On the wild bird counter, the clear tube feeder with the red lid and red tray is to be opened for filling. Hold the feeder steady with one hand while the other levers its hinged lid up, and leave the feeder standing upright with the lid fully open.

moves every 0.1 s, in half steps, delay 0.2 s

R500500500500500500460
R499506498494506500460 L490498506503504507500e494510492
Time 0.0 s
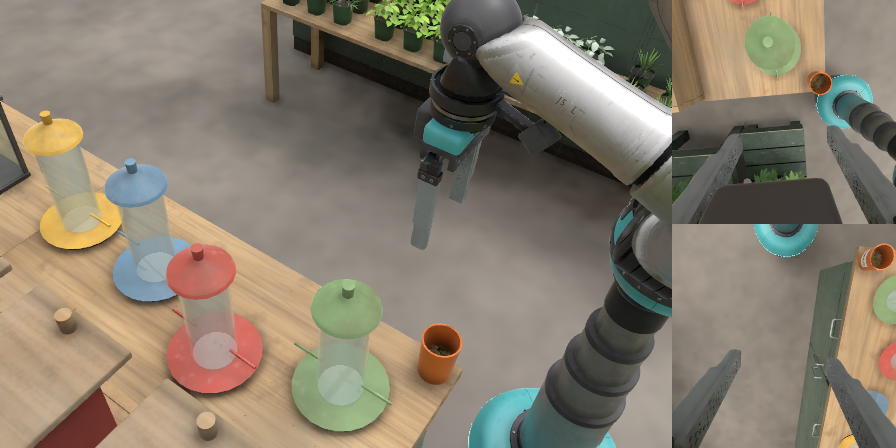C545 R553625474499600500442499418080e617589479 L532627380501600500557500582080e586590345

R497514493486518502460 L475494517508510520500e489522479
R494520492481524501460 L465492525512514530500e494524474
R494522490480526499460 L464492528513516531500
R494526490479526502460 L463492530515514531500
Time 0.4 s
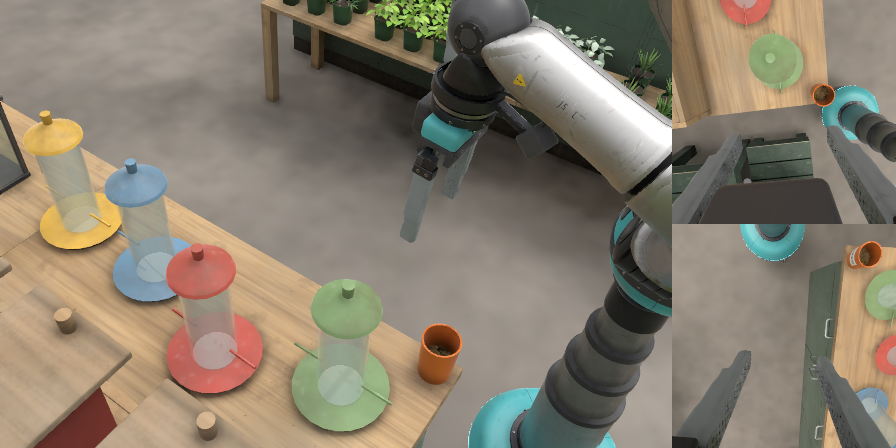C545 R553627473498600493435493424057e618589481 L528626382491599504561502579080e585592343

R494528490479524502460 L460494529517512530500
R494526490479524502466 L463496530517512532500
R491524489479526502500e513510538 L463496530517510532500
R491524489479526502500e512514540 L461500531519508531500
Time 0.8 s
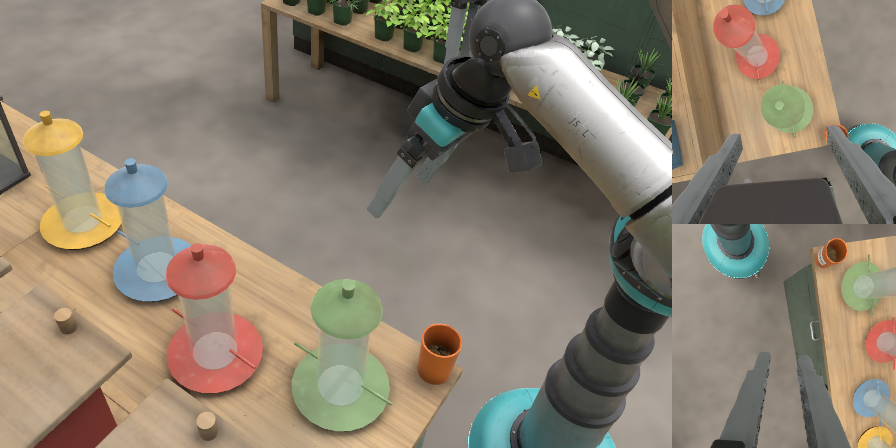C545 R551633471495597478422482440021e620590487 L520625389469594517568509573080e584597338

R492526490479524502500e514510535 L460502534520508528500
R492526490479524502500 L459506532522506528500
R492524490478526500500 L461508531523504529500
R492524490478526500500 L462512533525502529500e487556475
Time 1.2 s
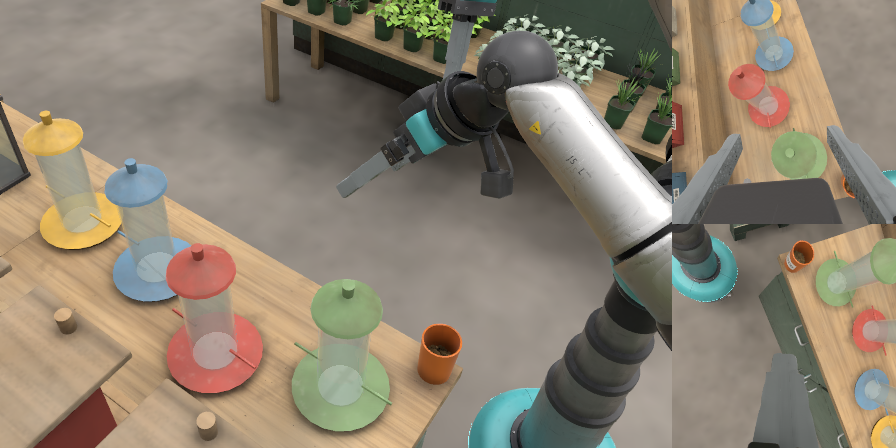C545 R549639469488593464413473459000e623592495 L511625396451580533570514570080e583605332

R492526492479524502500 L459516536526500526500
R492526492479524502500 L459522536525496524500
R491524493479526502500 L458528535527492523500
R490522491479526502500 L460534534527488523500
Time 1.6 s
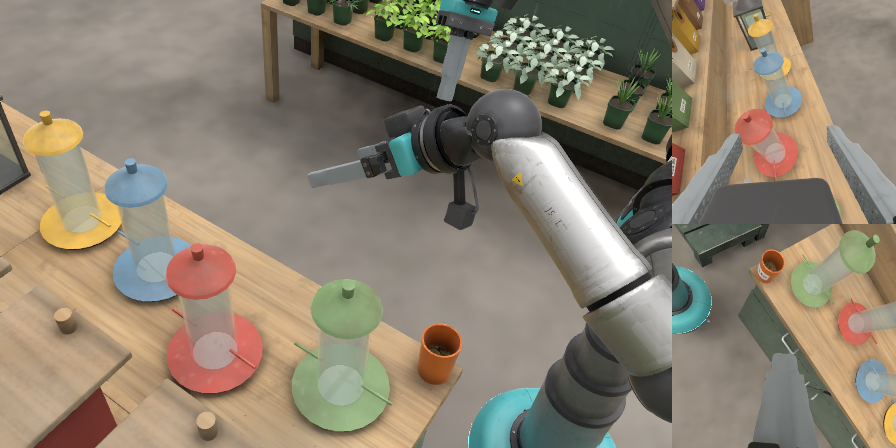C545 R547645467479586453407467482000e627594502 L503629404436561547567515572080e579618327

R490524491479526502500 L462542533526486522500
R491524493481524501500 L463550530525482518500
R491524493481524501500 L463552526524478516500
R491522493481524501500e515508515 L466556523521474515500
